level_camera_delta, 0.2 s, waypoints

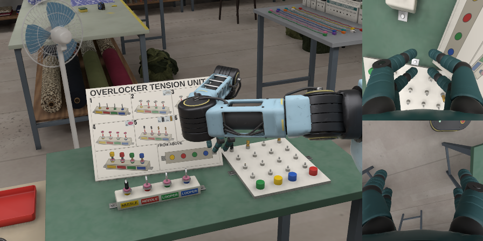R 829 490 1140, 0 100 0, -100 0 3, 112, tips 19 -66 131, 19 66 131, -19 66 131, -19 -66 131. L 78 667 1228, -14 99 -7, -43 0 90, 18, tips 19 17 131, 19 -17 131, -19 -17 131, -19 17 131. Base. Camera 770, -2 42 91, 100 5 0

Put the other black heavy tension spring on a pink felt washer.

R500500500500500500500 L552513531499495503500t500500500i500500500m500500500r500499500 B500500500
